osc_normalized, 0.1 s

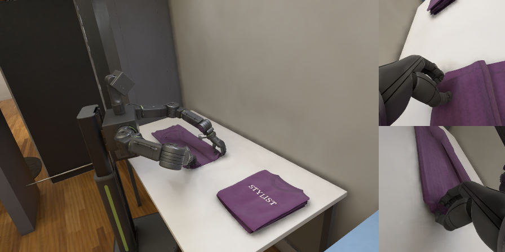R 373 -105 12, 4 9 -99, 39 91 10, 8, tips 14 36 100, 18 55 104, 3 58 103, -10 57 102, -23 60 92. L 580 -44 14, -4 5 -100, -70 71 6, 22, tips 13 -23 104, 18 -57 105, 4 -59 105, -11 -56 102, -23 -58 92. Base. Camera 192 -1273 804, 17 90 -41, 96 -23 -12

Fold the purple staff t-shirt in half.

[0.004, 0.008, 0.001, 0.000, 0.000, 0.000, 1.00, 0.002, 0.007, 0.000, 0.000, -0.007, 0.000, 0.000, -0.006, -0.002, 0.000, -0.010, 0.000, 0.000, -0.007, 0.000, -0.006, 0.007, 0.000, 0.000, 0.000, 0.000, 1.00, 0.001, -0.018, -0.009, 0.000, 0.010, -0.004, 0.000, 0.009, 0.000, 0.000, 0.000, 0.000, -0.001, 0.007, 0.000, 0.000, 0.000, 0.000]
